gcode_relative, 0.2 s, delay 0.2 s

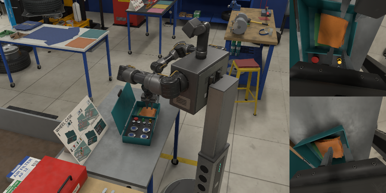R 491 -129 942, -6 16 -99, -92 -39 0, 32. L 458 -22 959, 6 -14 -99, -92 -40 0, 26. Base. Camera -663 1276 2168, 56 -62 -54, -75 -66 -2

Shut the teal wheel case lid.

T1 G91 G1 X5.7 Y-21.4 Z13.6 A-0.9 B-0.2 C0.5 S42.0
T2 G91 G1 X11.8 Y16.3 Z35.0 A1.5 B0.7 C0.6 S29.0
